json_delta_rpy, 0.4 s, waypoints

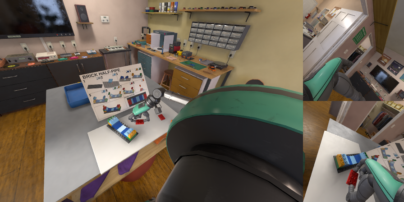R 382 -366 61, 0 -1 -100, 72 69 -1, 27, tips 16 18 107, 16 75 108, 6 45 63, -10 42 56, -22 42 51. L 281 449 426, 84 -54 -2, -53 -82 -22, 96, tips 15 12 123, 21 -106 124, 4 -106 125, -13 -107 122, -28 -104 102. Base. Head -51 36. Camera 77 -68 554, 48 -63 -62, -78 -63 4

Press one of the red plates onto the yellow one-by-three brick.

{"right": {"position": {"x": -3.2, "y": 27.5, "z": 5.2}, "rotation": {"roll": 0.3, "pitch": 0.3, "yaw": 17.0}, "grip": 0.12, "thumb": {"thumb_x": 0.0, "thumb_y": 7.8, "thumb_z": -2.0}, "index": {"index_x": 1.0, "index_y": -7.5, "index_z": -2.5}, "middle": {"middle_x": 0.0, "middle_y": 0.1, "middle_z": 0.0}, "ring": {"ring_x": -0.5, "ring_y": -0.5, "ring_z": 0.6}, "little": {"little_x": 0.3, "little_y": 0.0, "little_z": -0.1}}, "left": {"position": {"x": 0.2, "y": 0.1, "z": -0.1}}, "base": {"forward": -0.1, "left": 0.0, "turn_left": 0.0}}
